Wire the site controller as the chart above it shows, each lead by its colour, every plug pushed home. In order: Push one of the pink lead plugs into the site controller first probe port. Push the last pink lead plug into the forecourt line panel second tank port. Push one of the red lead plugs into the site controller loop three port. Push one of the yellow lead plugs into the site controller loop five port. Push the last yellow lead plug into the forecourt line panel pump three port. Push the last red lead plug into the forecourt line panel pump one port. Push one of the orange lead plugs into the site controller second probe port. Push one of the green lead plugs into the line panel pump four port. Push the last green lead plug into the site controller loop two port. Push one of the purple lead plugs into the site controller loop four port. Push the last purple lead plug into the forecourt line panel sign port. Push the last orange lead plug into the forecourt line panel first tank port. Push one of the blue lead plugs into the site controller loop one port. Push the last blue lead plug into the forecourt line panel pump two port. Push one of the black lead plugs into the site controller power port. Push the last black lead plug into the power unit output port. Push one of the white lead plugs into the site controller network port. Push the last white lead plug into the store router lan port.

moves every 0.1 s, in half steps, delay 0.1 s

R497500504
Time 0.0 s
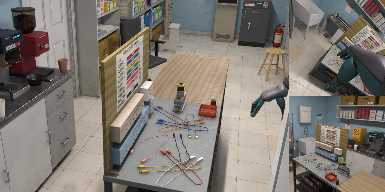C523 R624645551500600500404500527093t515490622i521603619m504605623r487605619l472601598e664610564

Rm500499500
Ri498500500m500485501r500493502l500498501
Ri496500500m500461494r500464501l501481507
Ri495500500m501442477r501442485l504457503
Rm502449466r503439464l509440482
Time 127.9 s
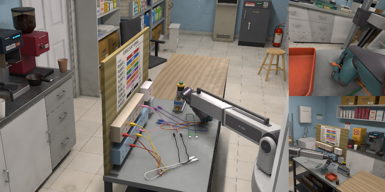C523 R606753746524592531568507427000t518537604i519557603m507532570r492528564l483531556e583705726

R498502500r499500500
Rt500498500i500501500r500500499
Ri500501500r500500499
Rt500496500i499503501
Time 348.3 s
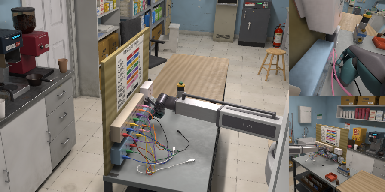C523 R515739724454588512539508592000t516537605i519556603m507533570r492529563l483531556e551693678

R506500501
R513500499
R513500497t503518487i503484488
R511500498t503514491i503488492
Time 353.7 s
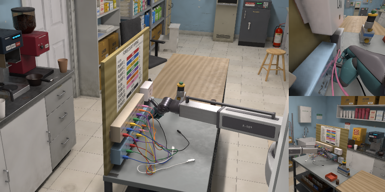C523 R512739725441579513529507595008t517528604i518568605m506535585r491531575l482531568e557697677

Ri499505501m500501502r500501502
Rt501499500
Rt500506499i501494499m500500499r500500499l501500500
R509490498t500511497i502490496m500498496r500499496l501499496
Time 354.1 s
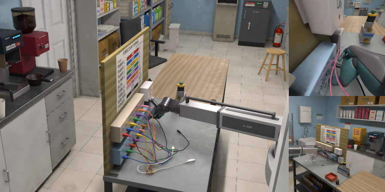C523 R512739725441579513529507595013t518525604i517571606m506536586r491532578l482532570e557697677

R528470494t500510497i502490496l502499496
R533466491498506498500t500506499i501495498m500498496r500499496l502499496
R524476491497520493500t499494503i499505503m500501503r500501503l500501502
R520486490496530489500t499491503m500501503r500501503l500500502
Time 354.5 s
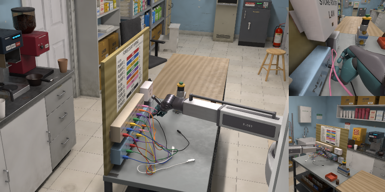C523 R518733723443581516536507593000t518533602i519563603m506534582r492531575l483531566e560692675

R519494488496528491500t499491502
Rt500494501m500501503r500500501l500501503
hold
R500500500m500501502
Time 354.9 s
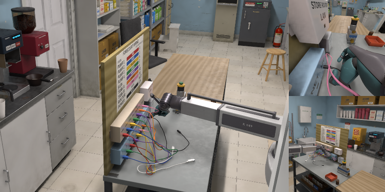C523 R521732722449583521547507588013t517524605i518568605m507535586r492531578l482532569e557690672

R517504489
R542510476500502500500t500501500l500500501
R563516464498510498500
R579520453497518495500t500502499
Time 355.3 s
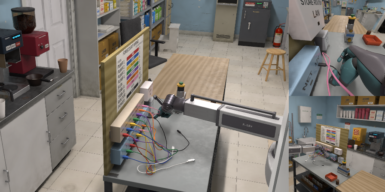C523 R529734717450583522550507586013t517524605i518568605m507536587r492531578l482532570e564691667

R582520450495524493500t500502499
R580520451494530491500
R571520456492536490500
R563518462490538490500t500501500
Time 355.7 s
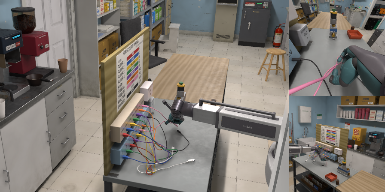C523 R547738707460587529568507573011t517526604i518568605m507536587r492531578l482532570e572693657

R553518470490536490500
R544520475489536492500
R532528486491528492500
R516536501493518494500
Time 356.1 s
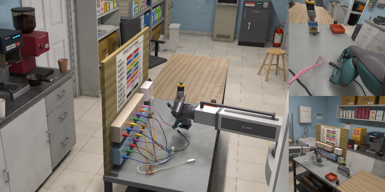C523 R558743701472591532584507553010t517527604i518568605m507536587r492531578l482532570e572695656

R504530509495510497500
R501516506
hold
R498502500500502500500
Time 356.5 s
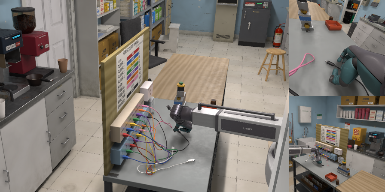C523 R559747702475592531587507550010t517527604i518568605m507536587r492531578l482532570e571698658

hold
hold
R500510520500506500500i500499500
R498520536500514500500t500501500
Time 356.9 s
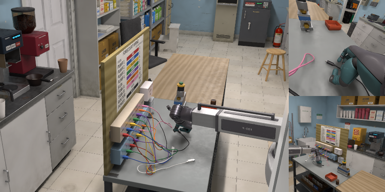C523 R559748704476592532588507547010t517527604i518568605m507536587r492531578l482532570e570699660

R498524530500514500500t500504499i500495498m500500498r500499498l500500499
R497520516500508500500t500501500i500498500m500501500r499500500l500500501
R497516505t500502499i500497499l500500501
R498514502t500500501i500501500m500500501
